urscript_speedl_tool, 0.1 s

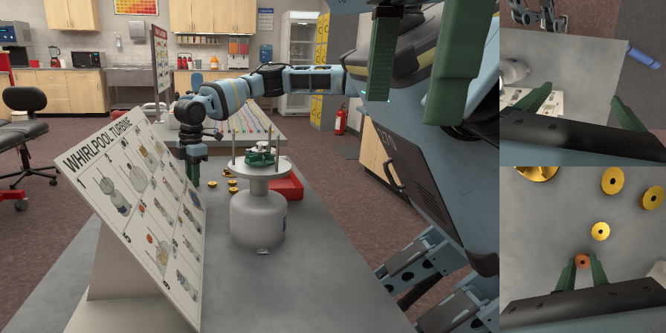R -167 357 899, 0 100 -1, 60 -1 -80, 26. L 124 27 260, 0 100 0, -4 0 -100, 110. Base. Camera 375, 0 32 95, 100 -1 0

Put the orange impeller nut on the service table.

speedl(in_tool([0.000, -0.001, 0.005, 0.00, 0.00, 0.00]), a=5) # right
rq_move(170) # right
speedl(in_tool([0.000, 0.000, 0.000, 0.00, 0.00, 0.00]), a=5) # left
rq_move(0) # left
set_base([0.000, 0.000, 0.00])
